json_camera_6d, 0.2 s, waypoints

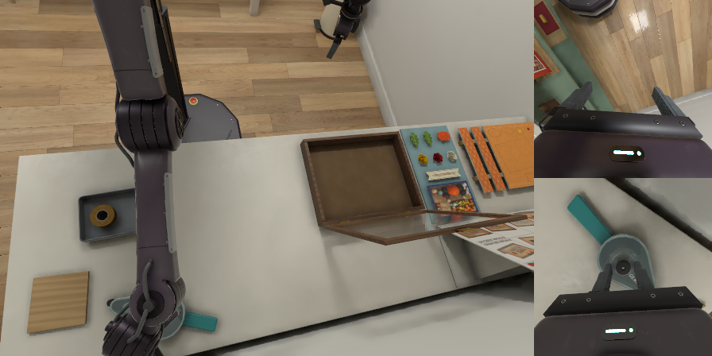R -249 321 618, -17 31 93, -72 61 -33, 39. L 248 -501 990, -17 31 94, 31 -89 35, 110. Base. Camera 777, 17 -31 -94
{"right": {"position": [-0.249, 0.321, 0.618], "rotation": [0.673, 0.730, -0.119, -0.720, 0.608, -0.335], "gripper": 0.039}, "left": {"position": [0.248, -0.501, 0.990], "rotation": [-0.936, -0.348, -0.060, 0.307, -0.886, 0.348], "gripper": 0.110}, "base": [0.000, 0.000, 0.000]}

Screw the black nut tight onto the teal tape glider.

{"right": {"position": [-0.248, 0.320, 0.612], "rotation": [0.672, 0.731, -0.118, -0.720, 0.608, -0.334], "gripper": 0.079}, "left": {"position": [0.248, -0.500, 0.990], "rotation": [-0.936, -0.347, -0.059, 0.307, -0.885, 0.349], "gripper": 0.110}, "base": [0.000, 0.000, 0.000]}
